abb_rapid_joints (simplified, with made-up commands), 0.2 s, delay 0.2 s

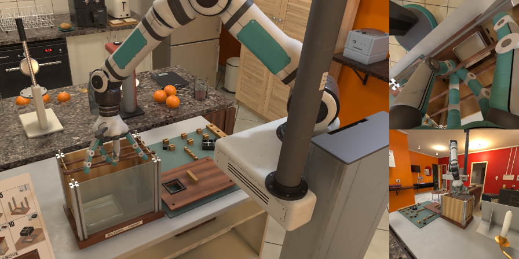R joints -40 44 95 17 50 29, 438 394 260, -24 9 -97, 97 -1 -24, 5, tips 0 -10 146, 89 -29 145, 7 9 146, -6 8 146, -95 -31 143. Torso joints 985. Base. Camera -428 679 935, 70 -47 -53, -53 -84 5
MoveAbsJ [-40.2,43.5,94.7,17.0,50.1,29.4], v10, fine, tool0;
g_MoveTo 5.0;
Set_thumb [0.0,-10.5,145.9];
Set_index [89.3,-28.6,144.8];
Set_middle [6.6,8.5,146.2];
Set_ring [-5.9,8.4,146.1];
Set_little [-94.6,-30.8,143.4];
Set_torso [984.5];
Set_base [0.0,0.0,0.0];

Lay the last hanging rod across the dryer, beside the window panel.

MoveAbsJ [-40.6,45.0,93.7,17.0,49.6,29.7], v30, fine, tool0;
g_MoveTo 0.0;
Set_thumb [0.0,1.3,138.8];
Set_index [89.4,-28.5,144.7];
Set_middle [0.5,0.5,140.8];
Set_ring [0.3,-0.8,139.3];
Set_little [-99.3,-32.4,139.9];
